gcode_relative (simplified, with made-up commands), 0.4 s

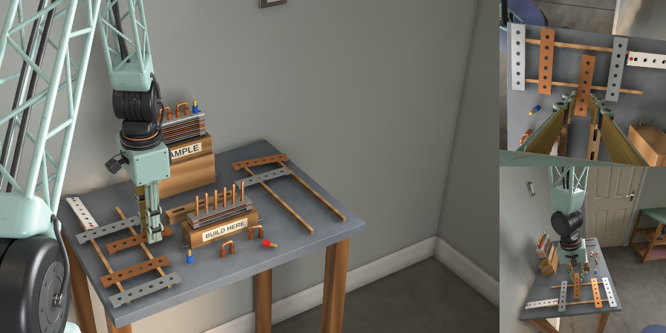R 610 -389 834, 0 0 -100, 100 -3 0, 31. Base. Camera -597 18 1795, 74 -41 -53, -49 -87 -1

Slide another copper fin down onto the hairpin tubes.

G91 G1 X-1.1 Y-3.8 Z44.9 A0.0 B0.0 C0.0 S22.2
